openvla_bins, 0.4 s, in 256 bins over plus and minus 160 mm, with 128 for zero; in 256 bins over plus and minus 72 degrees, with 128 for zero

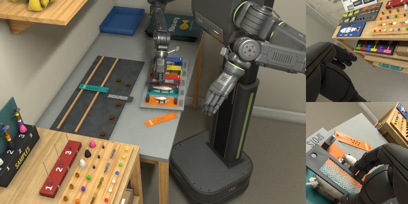R 49 -109 1696, 3 76 66, -13 65 -75, 33, tips 13 14 105, 20 60 106, 5 60 106, -8 35 47, -18 35 43. L 208 3 1120, 2 74 67, 77 -44 46, 81, tips 13 10 103, 18 -89 104, 3 -90 105, -11 -90 102, -24 -88 86. Base. Camera 1963, -2 -74 -67

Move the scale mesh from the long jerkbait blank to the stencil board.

68 116 140 128 129 129 60 128 128 128 128 128 128 128 128 128 128 128 128 128 128 128 128 128 128 128 128 128 255 128 128 128 128 128 128 128 128 128 128 128 128 128 128 128 128 128 128
